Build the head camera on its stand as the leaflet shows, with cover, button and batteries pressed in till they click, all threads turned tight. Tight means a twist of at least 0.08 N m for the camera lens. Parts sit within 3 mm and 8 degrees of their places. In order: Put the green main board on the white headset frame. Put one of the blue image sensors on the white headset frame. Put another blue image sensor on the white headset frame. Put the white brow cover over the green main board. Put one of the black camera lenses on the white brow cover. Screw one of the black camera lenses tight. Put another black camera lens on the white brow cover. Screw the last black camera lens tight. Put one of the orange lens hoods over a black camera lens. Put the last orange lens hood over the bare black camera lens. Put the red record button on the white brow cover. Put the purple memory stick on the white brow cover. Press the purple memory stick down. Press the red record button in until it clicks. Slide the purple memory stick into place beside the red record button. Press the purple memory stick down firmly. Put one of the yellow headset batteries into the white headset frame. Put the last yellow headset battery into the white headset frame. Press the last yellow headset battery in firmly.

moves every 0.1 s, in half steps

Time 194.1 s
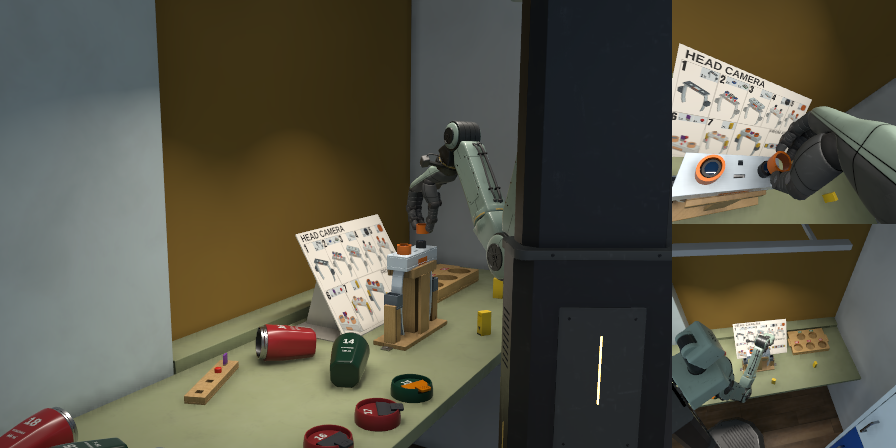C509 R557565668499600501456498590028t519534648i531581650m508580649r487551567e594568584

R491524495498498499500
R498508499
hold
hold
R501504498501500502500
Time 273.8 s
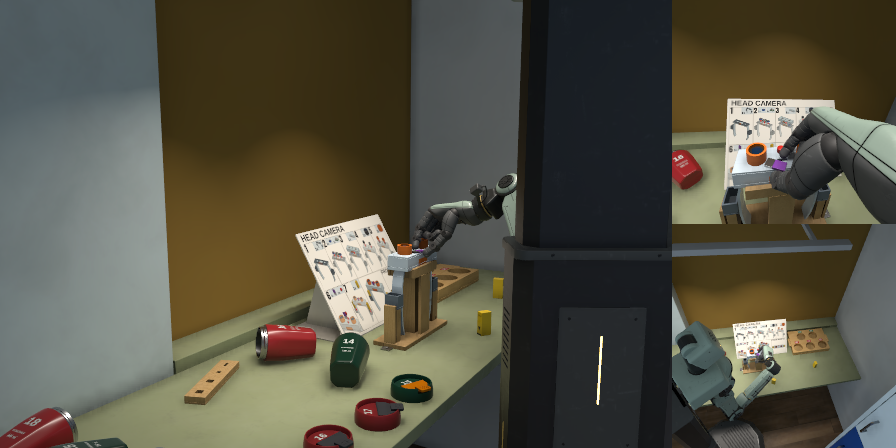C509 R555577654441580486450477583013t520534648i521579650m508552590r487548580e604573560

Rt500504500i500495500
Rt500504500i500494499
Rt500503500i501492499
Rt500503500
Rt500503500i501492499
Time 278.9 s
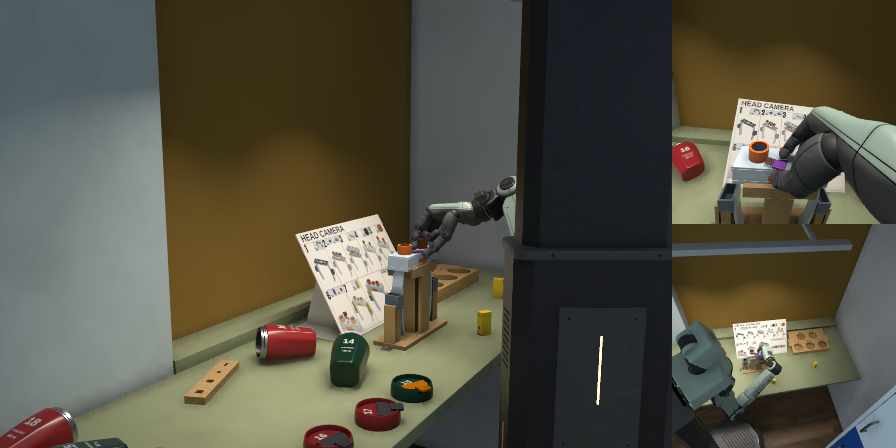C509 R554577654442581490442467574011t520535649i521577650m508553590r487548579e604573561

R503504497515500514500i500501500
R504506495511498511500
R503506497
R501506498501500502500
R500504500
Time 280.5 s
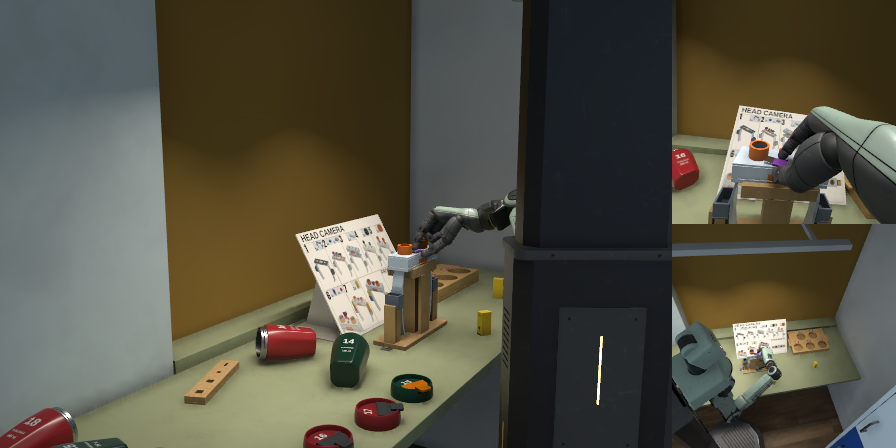C509 R555578654436576496444457571005t520540649i521575652m508553590r487548579e604573556

Rt500507498i501487496m500499496r500500496
Rt501507498
Rt501507498i502486496m500500496r500500496
Rm500500496r500500497
Rm500500496r500500497
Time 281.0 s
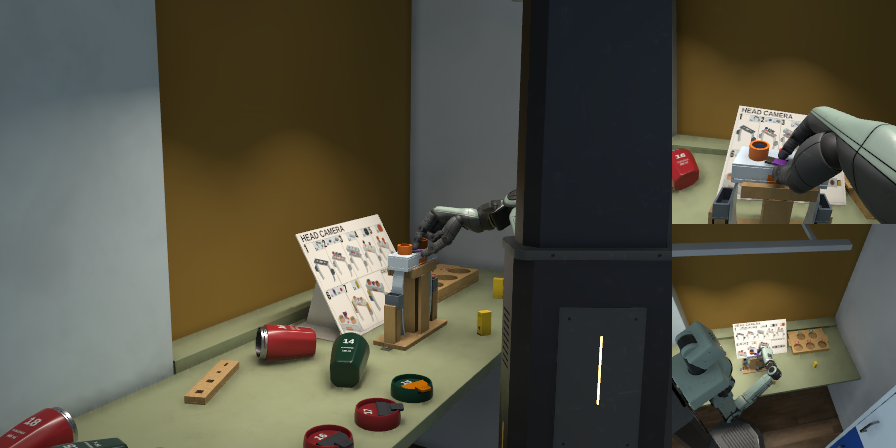C509 R555578654435576496444457571002t520542648i521575652m508552583r487548574e604573556

Rm500500496r500501497
hold
R498506499497498497500t500503499i501492498m500500499r500500499
R495502503495492495500t500501500i500499500m500500502r500499501
R495498505492490492500t500499500i500501500r500499502
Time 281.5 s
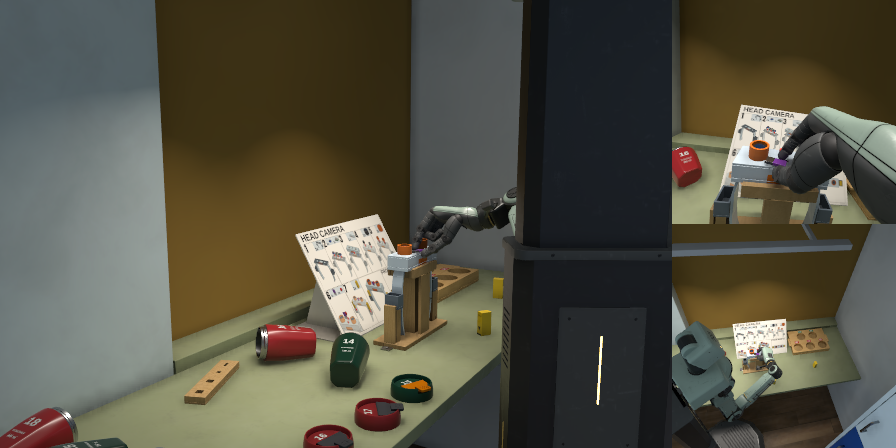C509 R555578654437578492441459570003t520542648i521575652m508552581r487549572e605573558

R495498505490494491500
R495496503488498490500t500499500i500501500
R496494501487500488500i499502500
R498494501487502486500i500502500
R498494501487500486500i500501500
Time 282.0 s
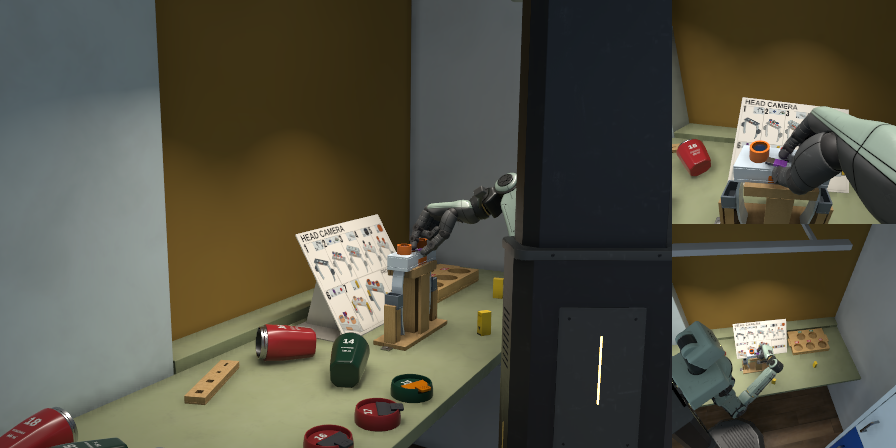C509 R554577654446582483437474573005t520540648i521577652m508553582r487548573e605573565

R497496503491500489500
R499498502i500499499m500500502r500500502
Ri500497499m500500503r500500504
R500500500500500500500r500500504
R500500500i500498499m499500503r500500504
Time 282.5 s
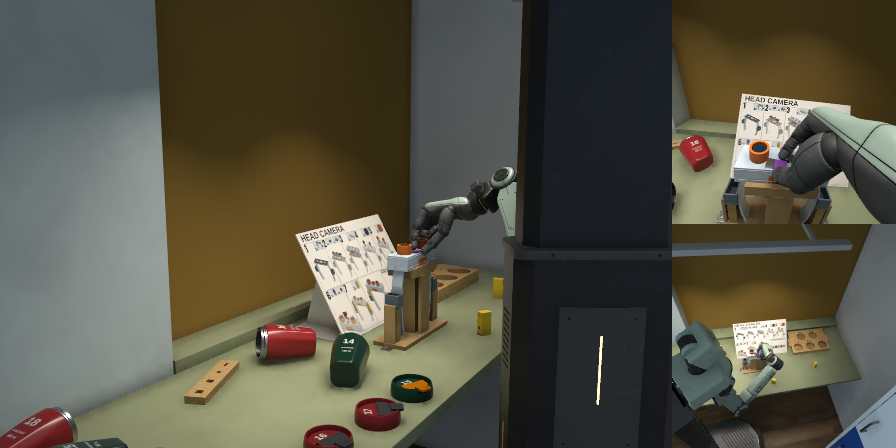C509 R554576654449584480436479574004t520540648i521575651m508553585r487548577e604572568

R500502500501500502500t500496500i499502499
R499504498507498510500t500494500i499504500m500500503
R497506495514498516500r500500501
R499506496518502517500m500500502
R501508496517506515500i500501500
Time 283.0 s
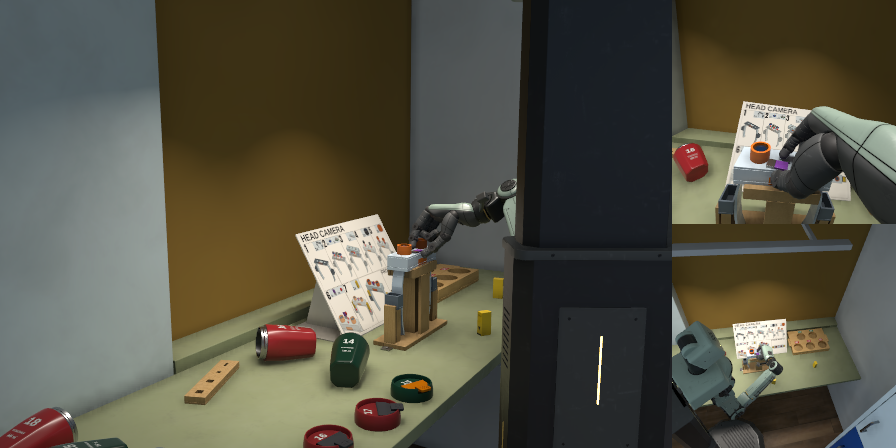C509 R553577654440579489440464571011t519535648i521577650m508552589r487548580e605573562

R502508494513508512500
R502506492509508507500
R505504491503510503500
R505502491500514500500
R502500492500514500500
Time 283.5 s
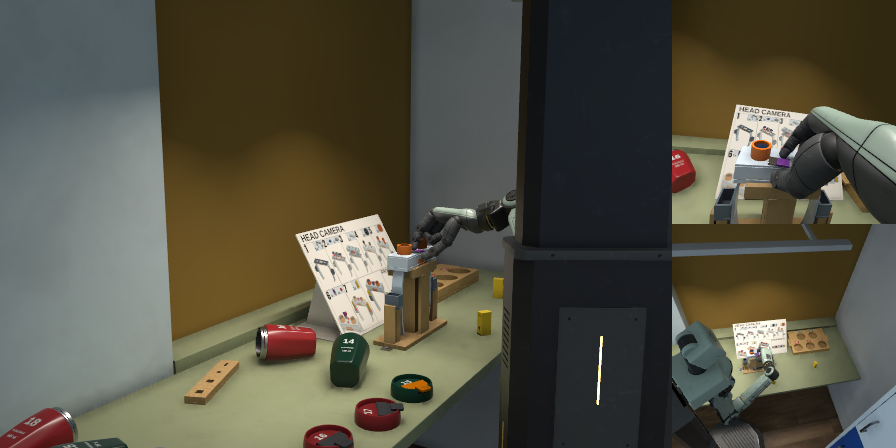C509 R554578652436577500449458575012t519535648i521578650m508553590r487548580e604574552

R502500492500510500500i500499500
R501504496500506500500
R500504500
hold
hold
R501504502500492500500
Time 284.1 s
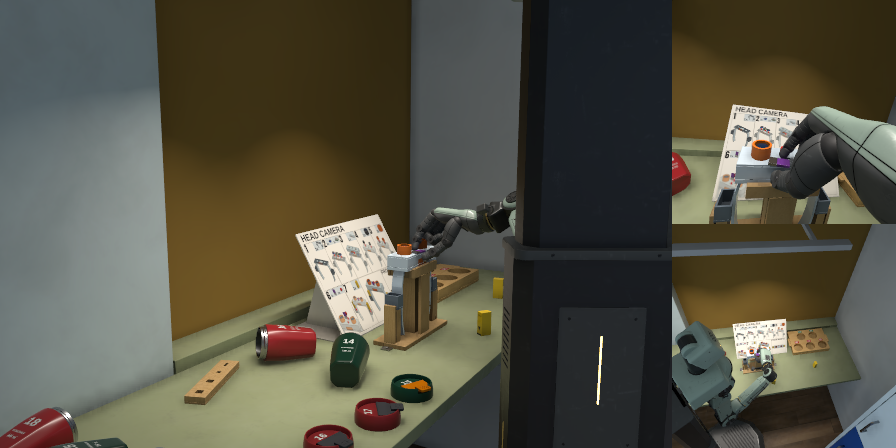C509 R554578652436577503452457576012t519535648i521578650m508553590r487548580e604573548

R501506504500484500500i499499499
R502506507498482499500
R502504507498482499500
R501504504499488498500
hold
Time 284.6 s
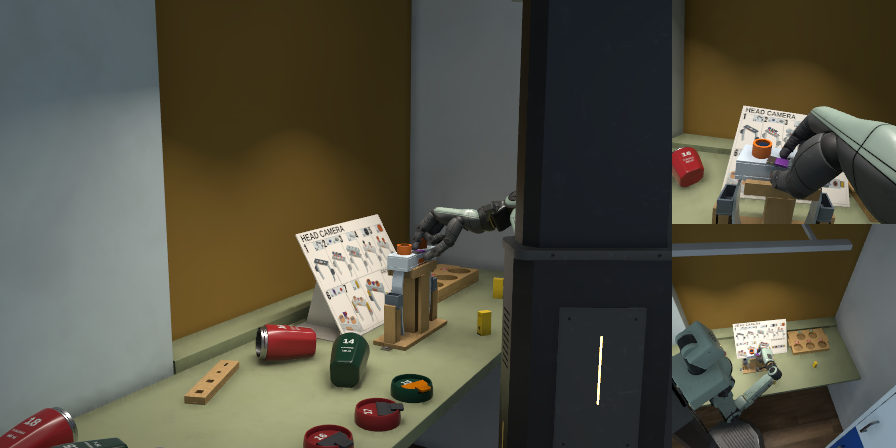C509 R555578652436576494442457569012t519535648i520578650m508553590r487548580e604573556

hold
Rt500501500i500499500
Rt500504500i500496500
hold
Rt500504500i501495500
Rt500503500i501494500
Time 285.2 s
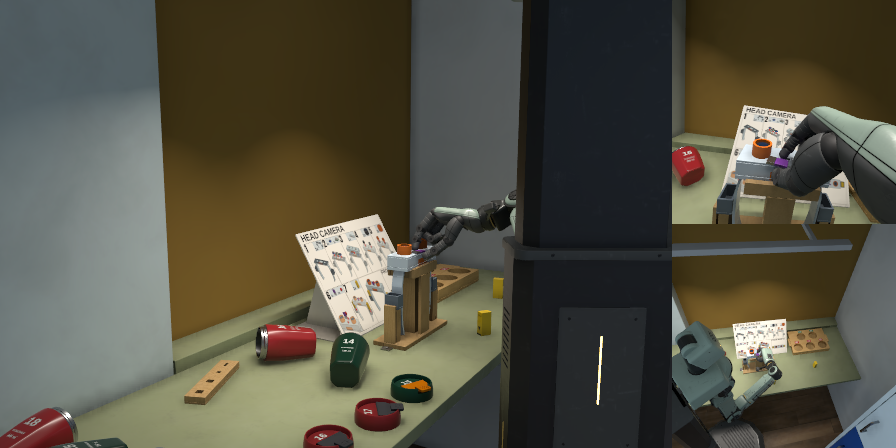C509 R555578652436577494442457569008t520538648i521578650m508553590r487548580e604573557

Rt500503500i501494500
Rt500503500i501492499
Rt500503500i501491499
Rt500499500i500494499
Rt500503499i501490497m500500498r500500498
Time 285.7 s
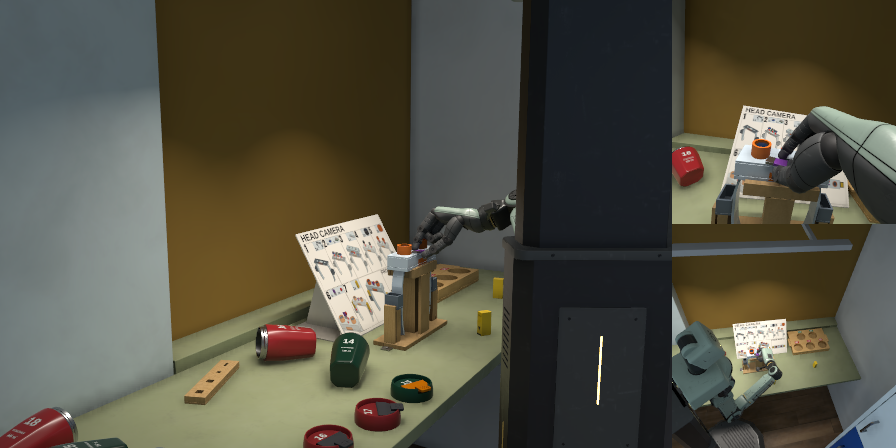C509 R555578653436576494442457569004t520541649i521576652m508553590r487548580e604573557

Rt500505498i501489496m500500496r500500496
Rt500506499i501488497
Rt500505499m500500496r500500496
Rm500500496r500500497
Rt500503499m500500496r500500497
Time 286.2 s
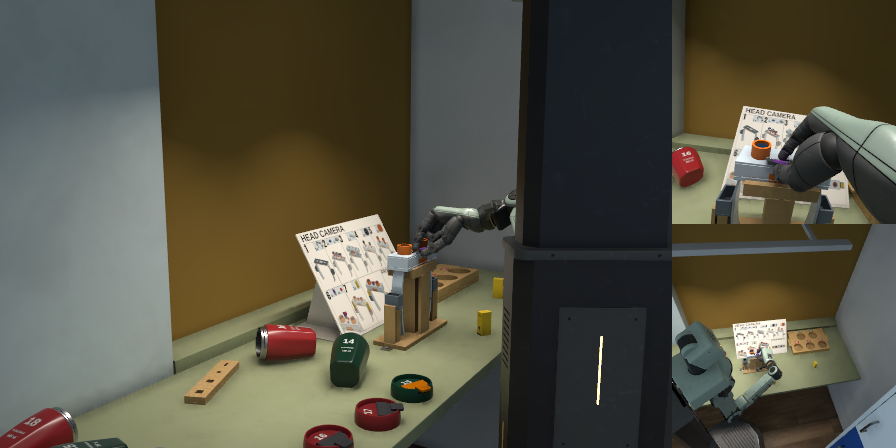C509 R555578653436576494442456569000t520545648i521574651m508553584r487548574e604573557

Rm500500496r500501497
R499506498493500494500i502489497m500500496r500501497
R498502499488500490500r500501498
R498500499487498488500r500501498
R498498501485498487500m500501499r500502499
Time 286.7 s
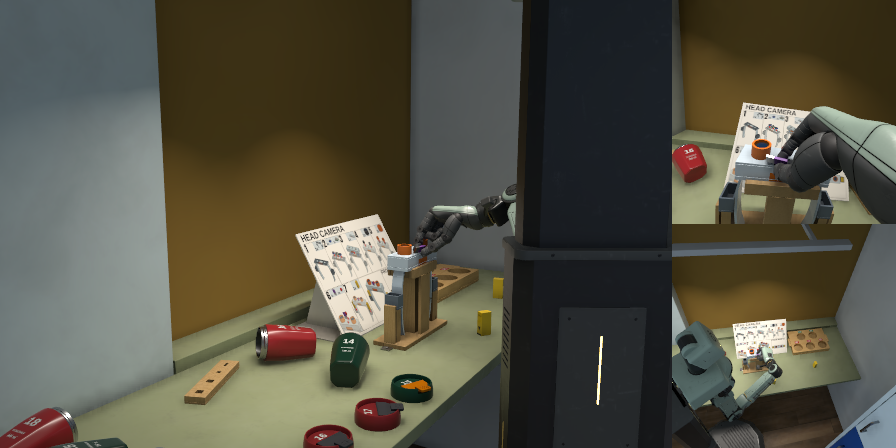C509 R555577653440579490440464571000t520546647i522569650m508553579r487550570e605573559

R498496501485500487500
R498496499485500487500
R498496499485498487500
R498494499485498487500
R498494499487500488500
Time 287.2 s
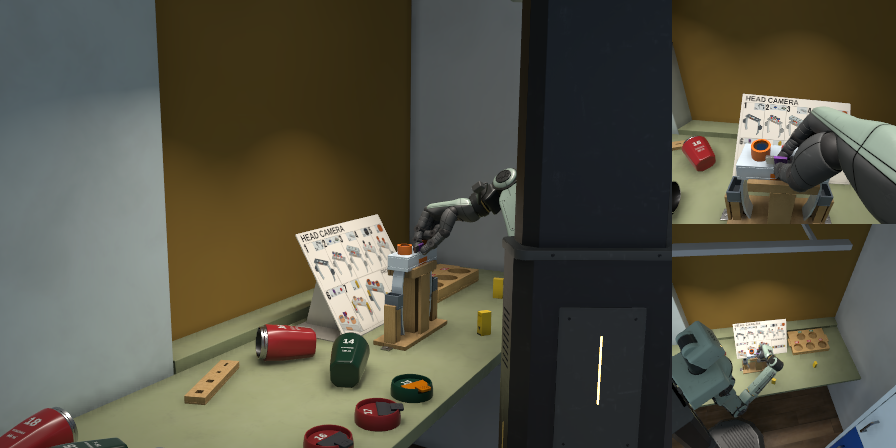C509 R555577653448583479437479575000t520547647i522570650m508554578r487551569e604573568

R498494499487500488500
R500494500487500488500
R500494500490500491500
R500496500493500494500
hold
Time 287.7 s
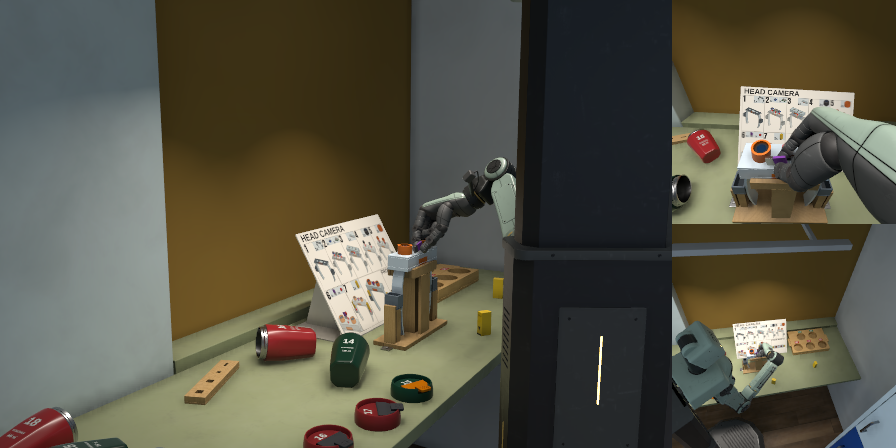C509 R554576653456585470436494577000t520548647i522570651m508554578r487551569e604571574

hold
R501496498505498497500
R500490500512498493500
R498486499518500486500
R496484501522500481500t501500500i500498499m500500501r500499500
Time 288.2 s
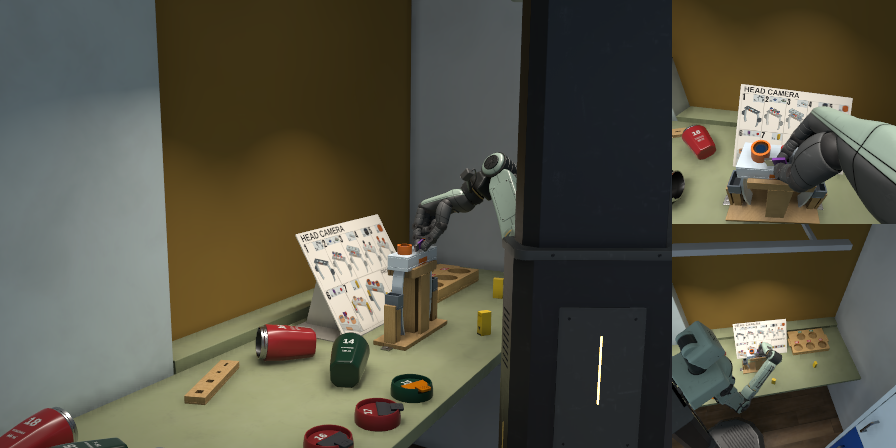C509 R554574653462589477435492576000t520546647i522567650m508554578r487551569e603572573

R491484504524498480500i500499500m500499502r500499502
R490484506527498478500m500499503
R493486504529500477500t500501500i500499500r500499502
R493490504531500478500m500500502
R491494504531500478500r500500501
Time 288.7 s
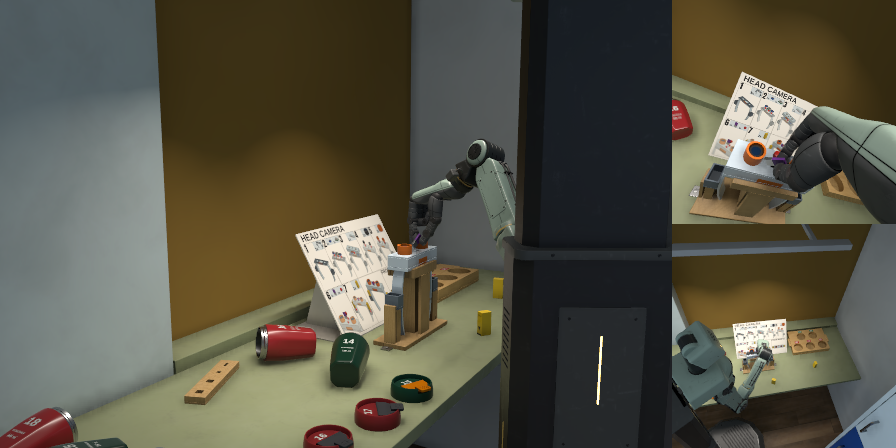C509 R553571656482598501433487573000t520546648i522567650m508553581r487550572e601572570

R491498502529500477500r500500501
R493500502529500477500
R493500502529498477500
R494502498529498477500t500502500
R495504496531500478500
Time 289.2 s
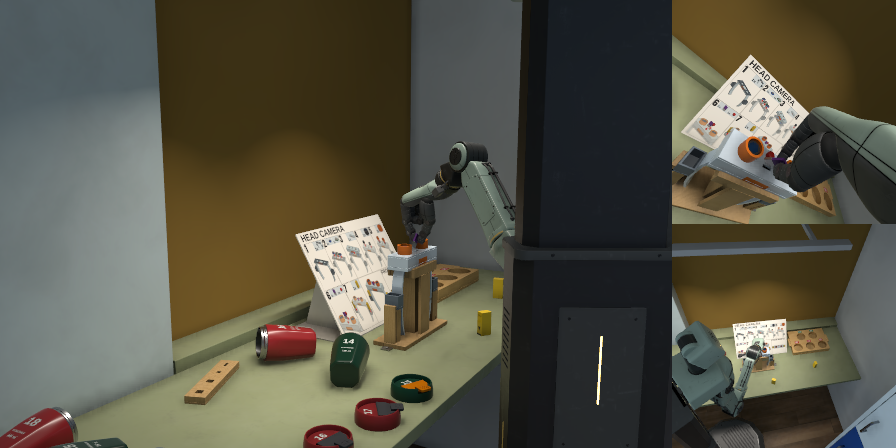C509 R552571657504596529429482568000t520546648i522567650m508553582r487550573e601573561

R495504495531500478500
R495504495529500477500i500498499
R495506496529500479500
R497508497526498480500
R497506495524498482500
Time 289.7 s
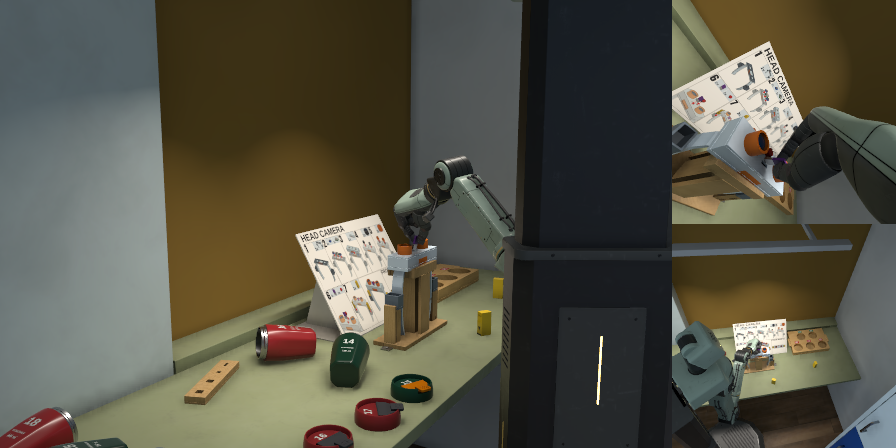C509 R552571657522582553424480562000t520546648i522567650m508553582r487550573e606573550

R499504496519500485500
R499502498510500493500i500498500
hold
hold
Rt500502499
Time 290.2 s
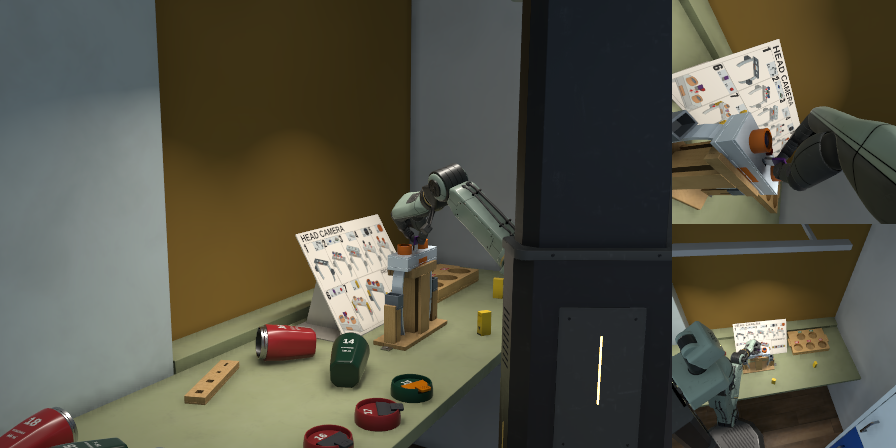C509 R552571657528575560423480560000t520546648i522567650m508553582r487550573e609573548

R500500500501500498500t500503499i501497499
R498500501498502493500t500504499i501496499r500500499
R495500503493502488500m500500499
R495500503492502485500t500504499m500500498r500501498
R495498503493504488500i500496499
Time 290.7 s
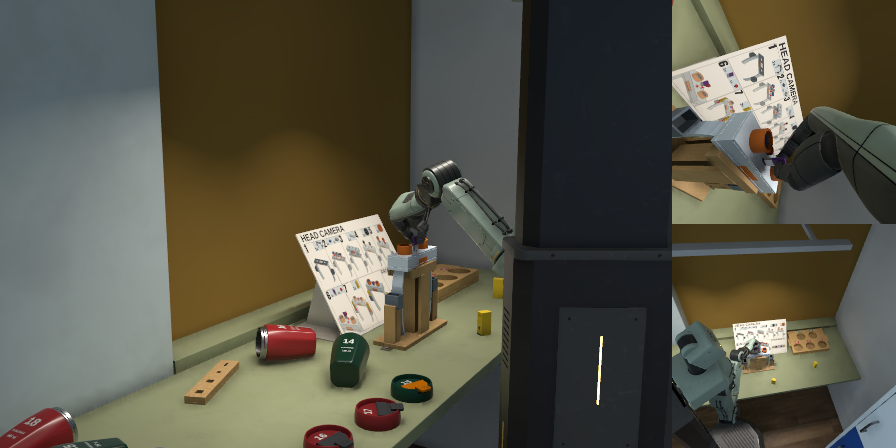C509 R551571657533574558422486562000t520547648i522567650m508553581r487550572e605574552

R498498501496502493500m500500498
Rt500504499
hold
hold
R500502500
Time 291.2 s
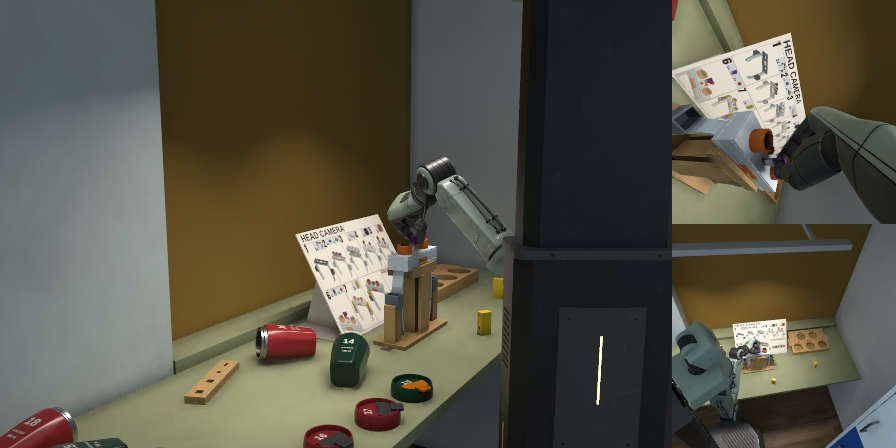C509 R551571657537574556423492563000t519547648i522567650m508553579r487551571e603574554

R501504498502500501500
hold
R500502500
R500504500
hold
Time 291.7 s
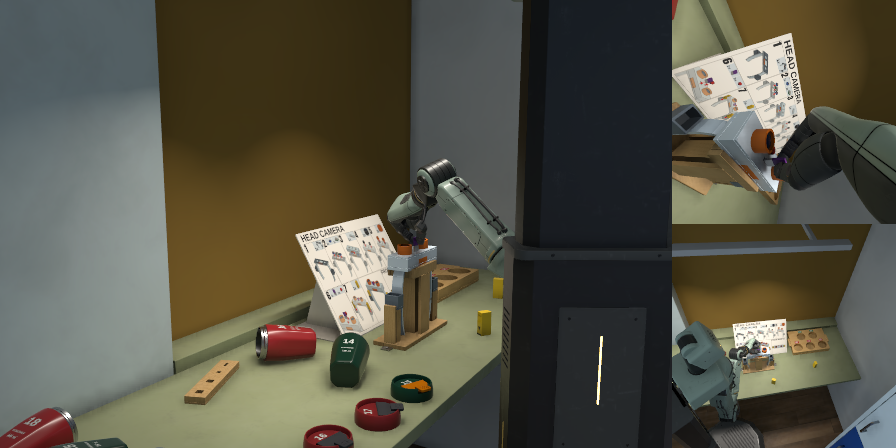C509 R551572657537574556423491563000t519547648i522567650m508553579r487551571e604574553

R500504500
R500506500t501506498i501494498r500500499
Rt501507498i501492498m500501498r500501498
Rt502508497i502491497r500501498
Rt502509497i502490497m500501498r500501498
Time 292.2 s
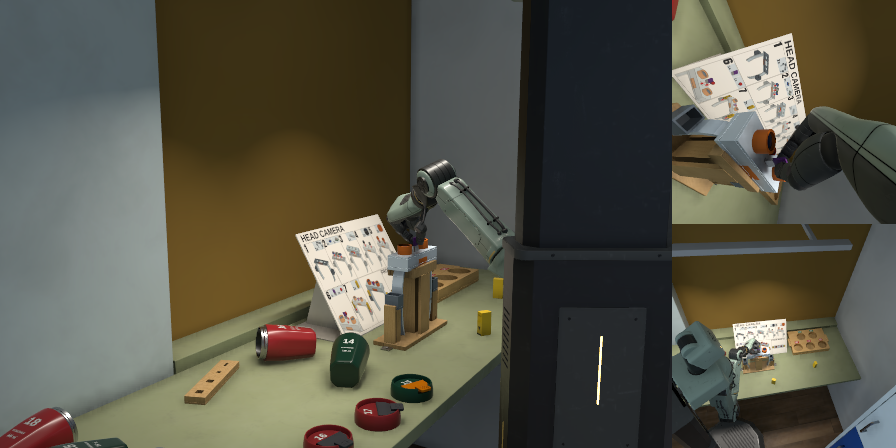C509 R551572657537574557423491563000t518548647i522567650m508554577r487551569e604574553

Rt502510497i502489496
Rt502511497m500500499
R502500501
R502496501502502499500i502488496
R499496498510502494500
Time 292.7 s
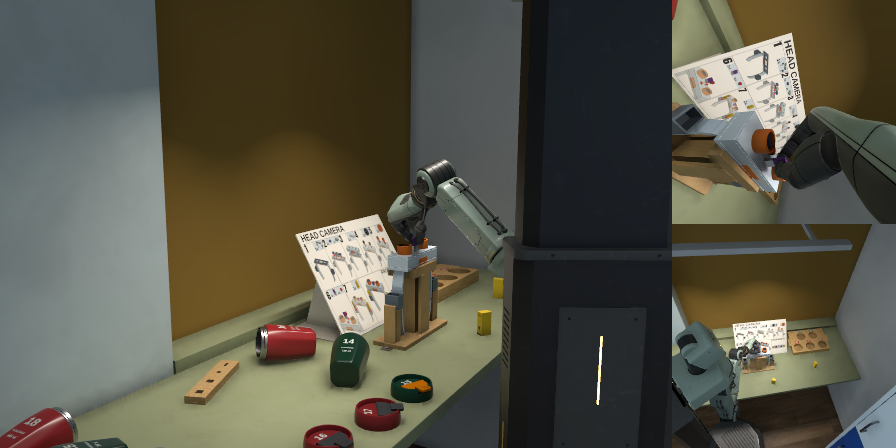C509 R551572657537573557423491563000t519549648i522567650m508554576r487552568e604574553

R496498493518500488500t502506498i501492498
R497498495515500492500t502503499i500495499
R499498498i500495498m500500501r500499501
Rm500499502
Rr500499502
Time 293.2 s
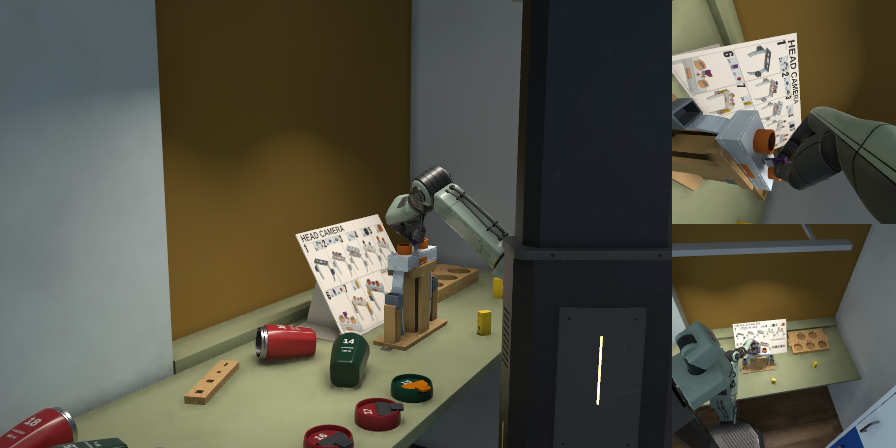C509 R551571657541566563423489562000t519547648i522567650m508554577r487551568e607573550

R500500500500498500500
R503500497496488505500
R504498495495480509500
R503498497498486508500t501505498
Rt501507498i501494498r500500499
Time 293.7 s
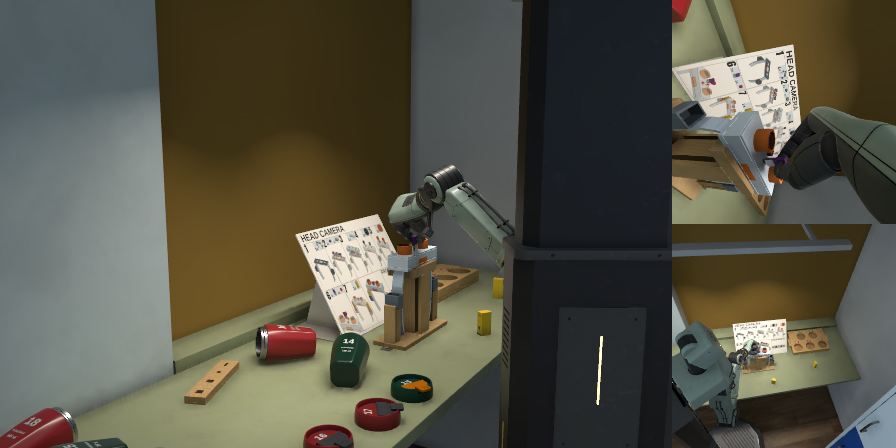C509 R551571656533569565418487555000t519547648i522567650m508553578r487551570e609573547

R499502502t501505498i501495498m500501499r500501499
Rt501504499i501495499
R500502500m500500501
R500502500r500499501
R500504500
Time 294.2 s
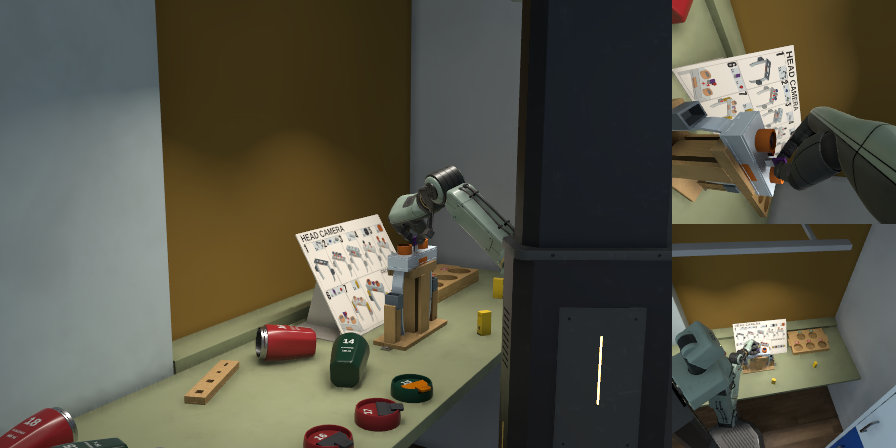C509 R551572656532569565417486555000t519547648i522567651m508554578r487551569e609573547

hold
hold
hold
hold
R502500501495500505500t502506498
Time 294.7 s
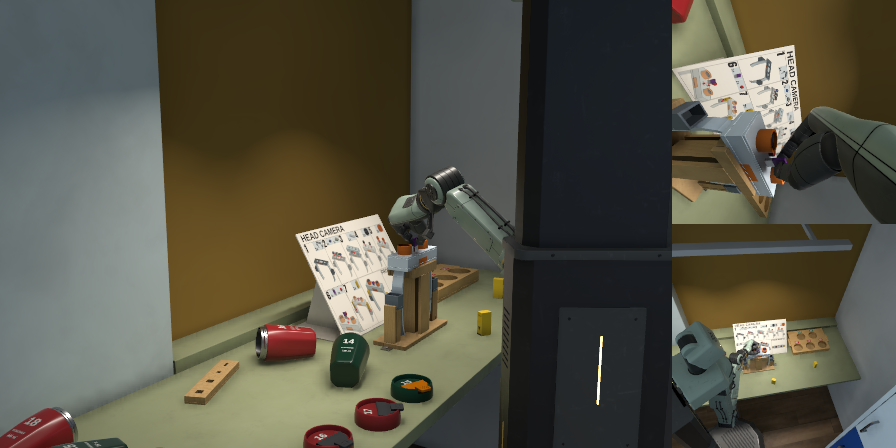C509 R551572656531569565417486555000t519547648i522567651m508554579r487550570e609573547

R503498503488500507500t502507498i501494498m500500499
R503498505488500507500r500501499
R503500505488500507500
R501502502490500506500
R501502502495500503500
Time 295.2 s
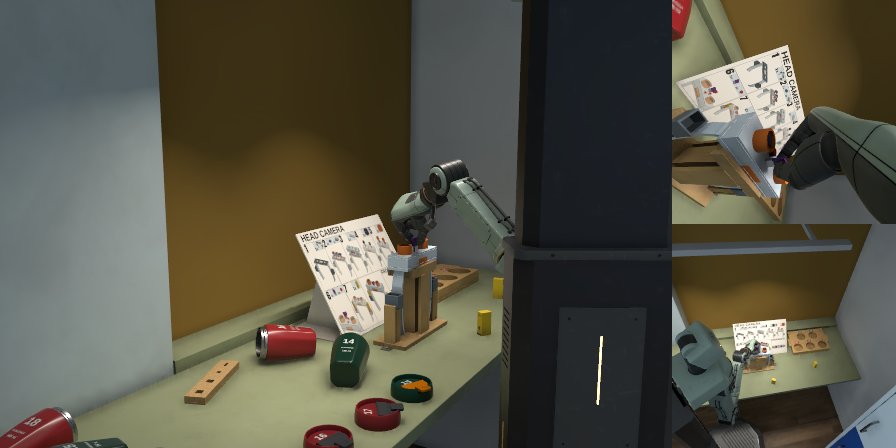C509 R551572657527577558418487556000t519548648i522567651m508554578r487551569e606573550

R502504501
R502506501t502508498i501492498m500500499r500500499
Rt502509497i501490497m500500498
Rt503510497i502488496
Rt503511496i502487495
Rt503513495i502485494
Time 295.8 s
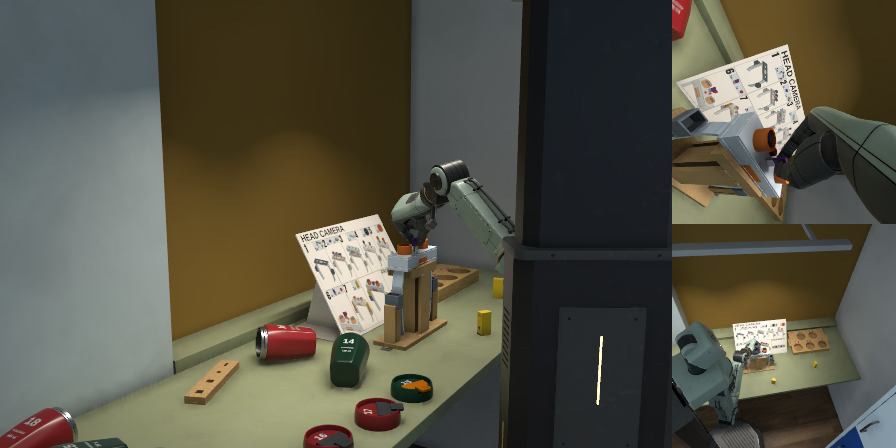C509 R551573657527578557418487556000t519549647i522567650m508554576r487551568e606573550

Rt503514495
hold
R500506500
R500508500
hold
hold
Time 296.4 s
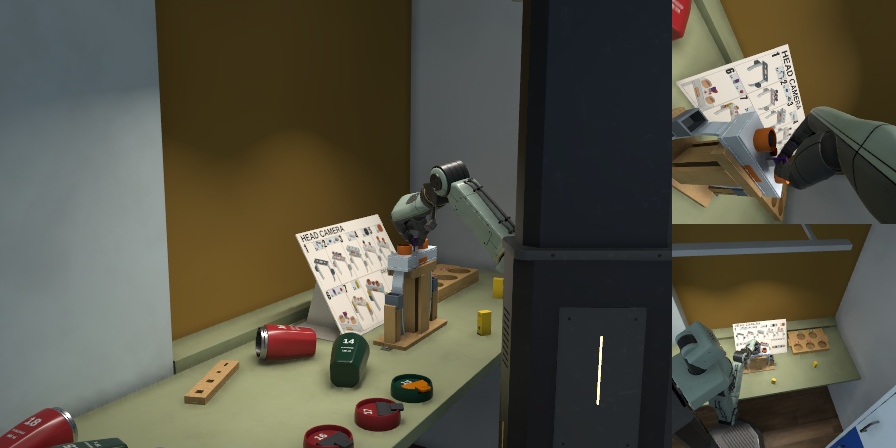C509 R551573657527577557418487556000t518549647i522567650m508554576r487551568e606573550

R502508499t505521492i504477491
Rt506526488i505471487
R501510498t506526488
R501510498t506526488i505470486
R502512499
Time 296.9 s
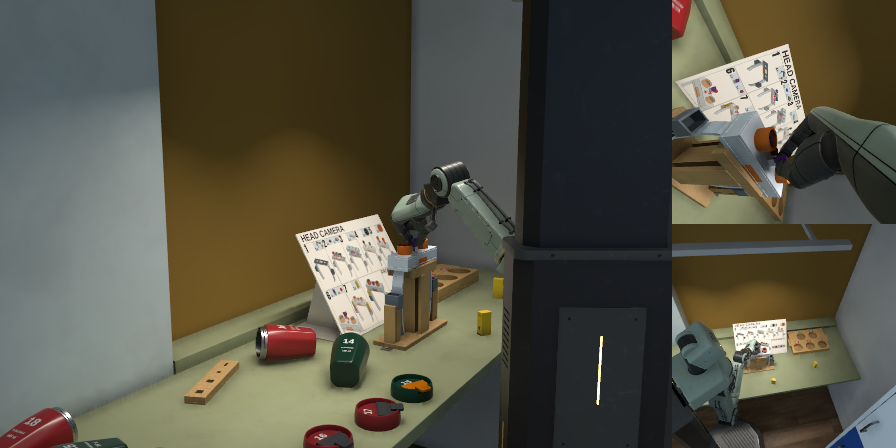C509 R551573657526577558418486556000t519551647i523567651m508554576r487551568e607573550

hold
hold
hold
R501506498
R501504498
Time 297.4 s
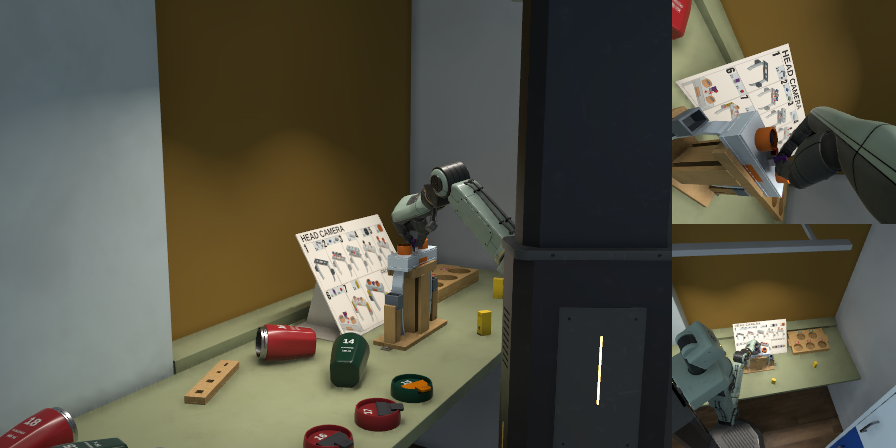C509 R551574657527577558418486556000t519551647i523567651m508554576r487551568e607573550

R501500498
R501498498t505519492i503476490
Rt501507498i500492498
R500498500t500501500i501500500
R500498500t500500499i501501500
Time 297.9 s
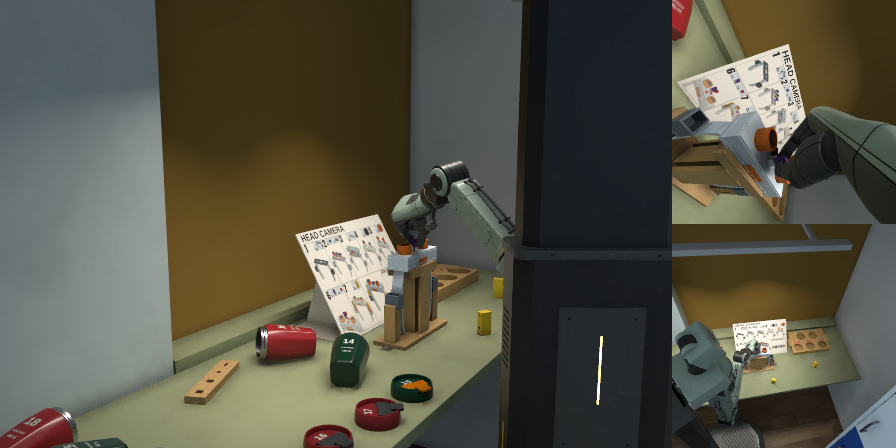C509 R551573657527578557418487556000t519549648i522568651m508553576r487551568e606573550

Rt500500499
Rt500500499i501500499
Rt500498500i500502500
Rt501494500i500505499m500499504r500499503
Rt501493501i499504499m500499508r500498507
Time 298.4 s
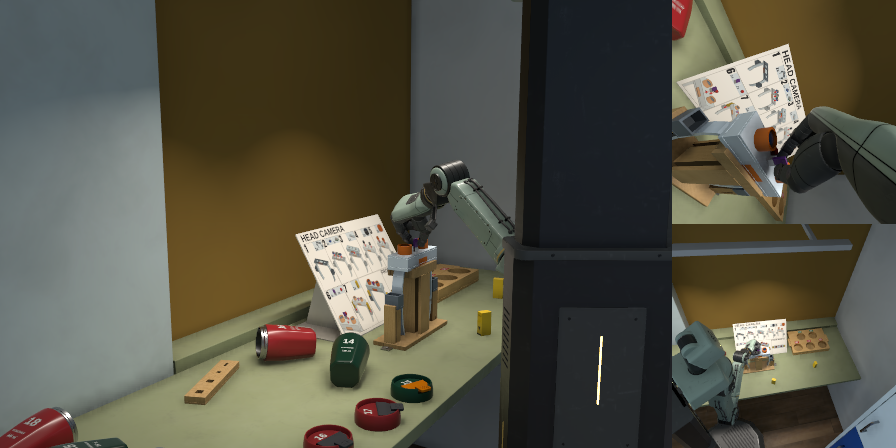C509 R551573657527578557418487556000t519544647i523572650m508553578r487550570e606573550

Rm500498509r500497508
Ri499500500m500500504r500499506
R500498500t500499501m500500503r500500505
Rm500500503r500500503
R500496500m500500503
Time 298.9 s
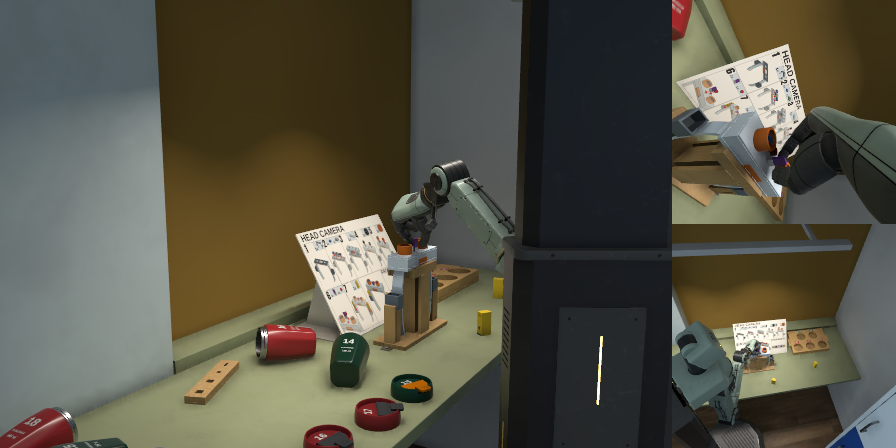C509 R551573657527578557418487556003t519540649i522573650m508552587r487549579e606573550

R500496500m500500503
R500494500i499500500m500501502
R500490500
R500484500
R500482500
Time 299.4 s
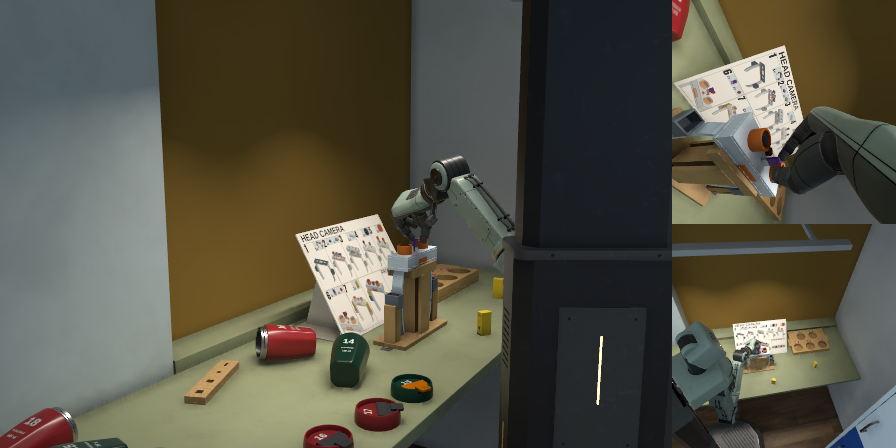C509 R551570657527578557418487556003t519540649i521573650m508552589r487548579e605574551

R500478500
R500476500
R500478500
R500482500
hold
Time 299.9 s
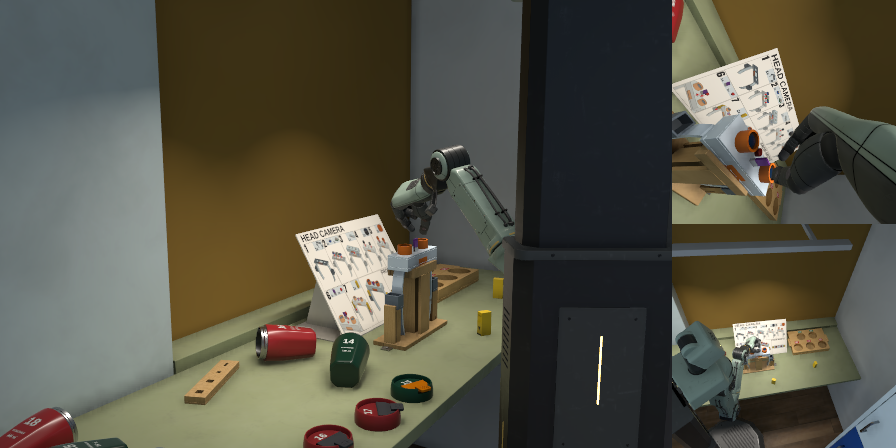C509 R551565657527578557418487556003t519540649i521573650m508552589r487548579e603574555

hold
R500500500
hold
R500498500499498504500
R503498503490496514500
R505496504483494522500
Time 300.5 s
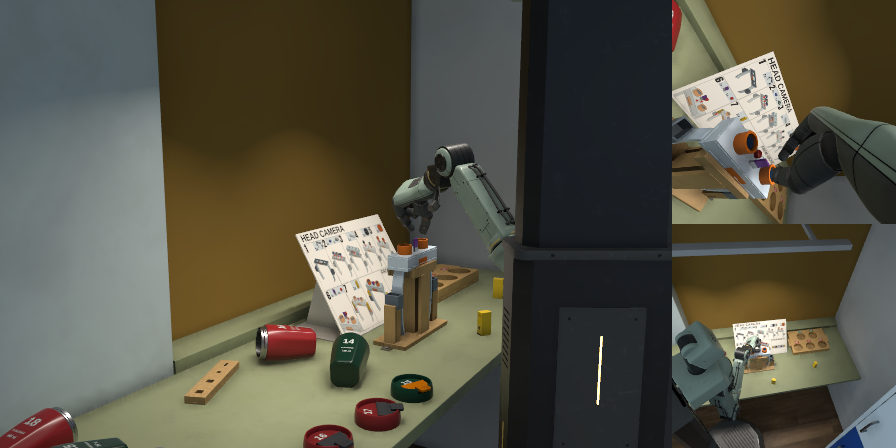C509 R551564657520582554418484555003t519540649i521573650m508552589r487548579e603573555

R507494504480492528500
R507496504477490529500
R505496504477492529500
R505496504477492529500
R507498504479492530500
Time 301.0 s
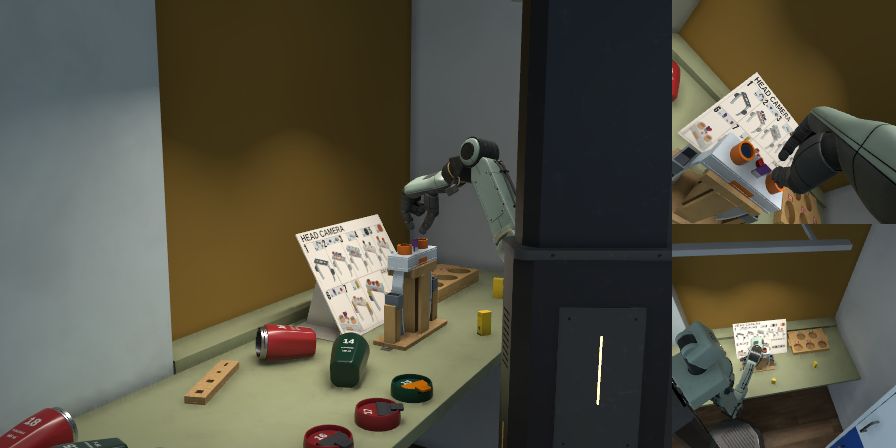C509 R552563657492593536419473552003t519540649i521573650m508552589r487548579e602573561

R507498506479492530500
R505498505477492529500
R505498505480492526500
R503500503487494515500
hold
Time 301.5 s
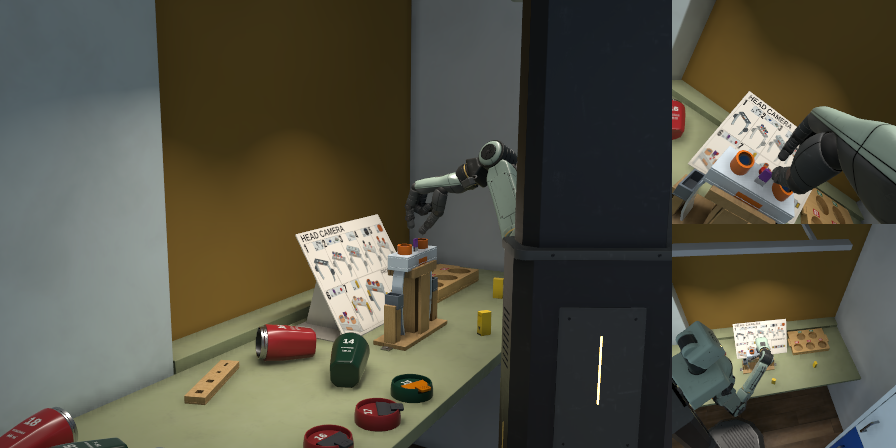C509 R552563658470593520423464552003t519540649i521573650m508552589r487548579e603573566

hold
hold
hold
Rt517507499i499514502m499499505r500500502
Rt545524490i499546498m498511536r500499519
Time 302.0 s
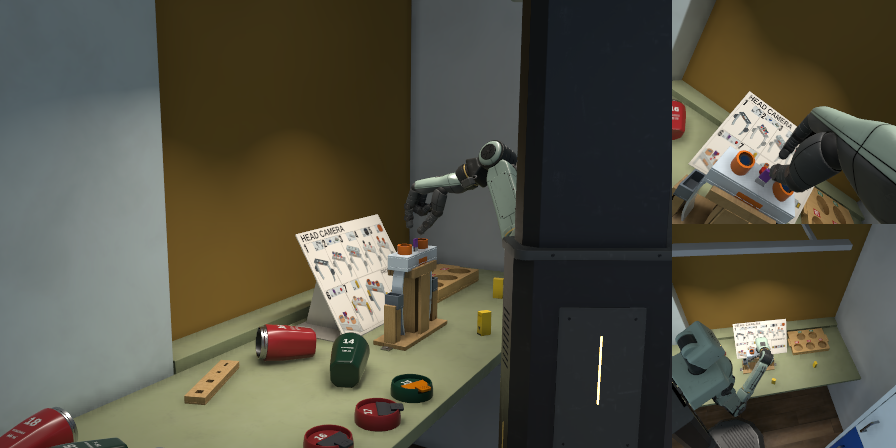C509 R552563658471593520423464552004t531544649i520583652m508552595r487548581e603573566

Rt556545473i503576482m495562560r496530556
Rt540558456i510573470m497615534r492591554
Rt503561449i513548470m500609494r492615517
Rt489539466i510520483r495589477
Rt490515488i504504496m502517487r500528484
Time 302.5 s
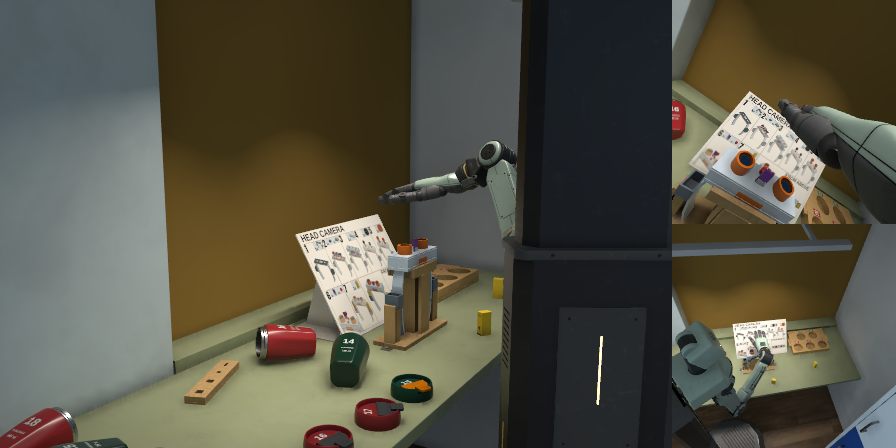C509 R552563657471593520423464552032t574622589i533669619m506676629r477667624e603573566

Rt500497503i498491509m500499500r500505495
Rt497483512i490455530m499455521r501477514
Rt486467515i489416532m500398506r504418514
Rt472454508i494410517m502392463r508390474
Rt462450497i500438500m503432444r507418444
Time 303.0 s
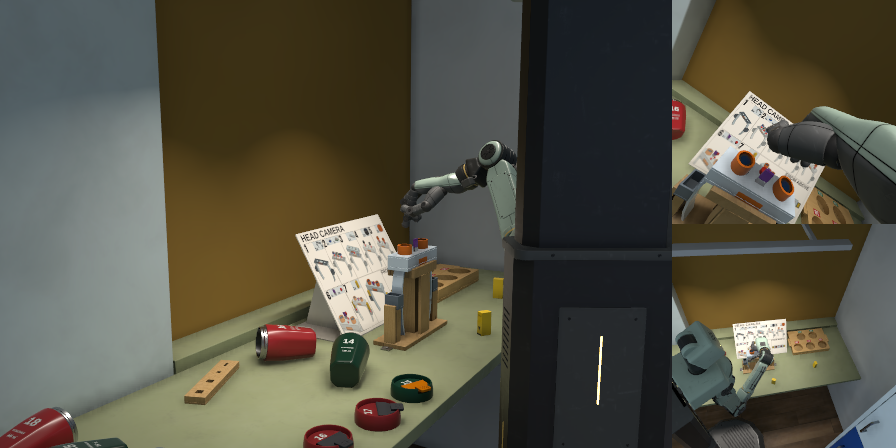C509 R552563657471594520423465552000t551581605i522575653m506561617r484560619e603573566

Rt471464491m502480463r504470448
Rt486484494i500496499m501496488r501496477
Rt492497494i500496499m500499493r500500492
R500502500t498499498i500496499
R500510500499500502500t498498498m500500497
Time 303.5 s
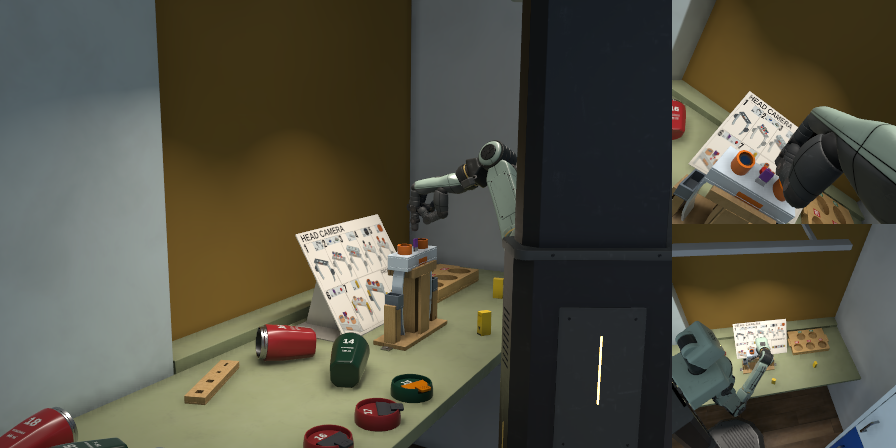C509 R552563657471593520423464552000t529554598i523560650m508552590r486548580e603573566

R498520499t498499498i500497499
R498520499
R500518500
R500514500
R500510500
